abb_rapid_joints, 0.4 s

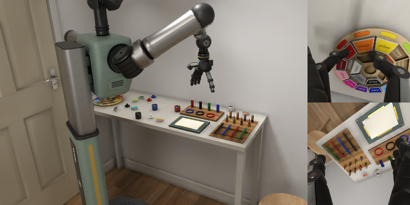R joints 125 28 -123 105 -67 25 74, 522 -156 275, 0 0 -100, 0 100 0, 126, tips 0 -75 145, 23 74 147, 0 74 147, -23 74 147. L joints 69 101 -98 106 -56 -8 132, 312 596 54, 9 6 -99, -78 -62 -11, 36, tips 0 28 145, 23 -96 135, 0 -26 146, -23 -97 134. Torso joints 761. Base. Camera -398 -1347 797, 42 82 -38, 88 -48 -6
T_ROB_R: MoveAbsJ [125.0,27.9,-123.4,105.5,-66.6,25.1,73.8], vmax, fine, tool0;
T_ROB_R: g_MoveTo 126.1;
T_ROB_R: Set_thumb [0.0,-75.3,145.1];
T_ROB_R: Set_index [23.0,73.7,146.7];
T_ROB_R: Set_middle [0.0,73.7,146.7];
T_ROB_R: Set_ring [-23.0,73.7,146.7];
T_ROB_L: MoveAbsJ [68.9,100.5,-98.5,106.1,-55.8,-8.2,132.0], vmax, fine, tool0;
T_ROB_L: g_MoveTo 36.3;
T_ROB_L: Set_thumb [0.0,27.9,144.6];
T_ROB_L: Set_index [23.0,-96.2,134.7];
T_ROB_L: Set_middle [0.0,-26.1,146.2];
T_ROB_L: Set_ring [-23.0,-96.8,134.1];
Set_torso [760.9];
Set_base [0.0,0.0,0.0];

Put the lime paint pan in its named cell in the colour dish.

T_ROB_R: MoveAbsJ [125.0,27.9,-123.4,105.5,-66.6,25.1,73.9], vmax, fine, tool0;
T_ROB_R: Set_index [23.0,73.6,146.8];
T_ROB_R: Set_middle [0.0,73.6,146.8];
T_ROB_R: Set_ring [-23.0,73.6,146.8];
T_ROB_L: MoveAbsJ [68.3,98.5,-103.6,109.7,-35.7,-1.8,152.4], vmax, fine, tool0;
T_ROB_L: g_MoveTo 36.6;
T_ROB_L: Set_thumb [0.0,28.0,144.5];
T_ROB_L: Set_index [23.0,-102.9,128.7];
T_ROB_L: Set_middle [0.0,-26.2,146.1];
T_ROB_L: Set_ring [-23.0,-102.9,128.8];
Set_base [-0.1,0.0,0.0];
